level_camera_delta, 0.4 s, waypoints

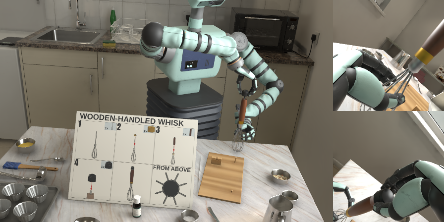R 343 505 1305, 0 100 0, 98 0 -21, 19, tips 13 23 104, 18 55 105, 3 55 105. L 349 701 1299, -69 5 -72, -72 5 69, 22, tips 13 -19 104, 18 -53 105, 3 -56 105. Base. Camera 1582, 2 42 91, 100 -5 0

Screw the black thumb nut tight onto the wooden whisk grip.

R500511500500500500485t501511497i500495498m500495498 L500500500500500500485t501486497i499507498m500506497 B500500500
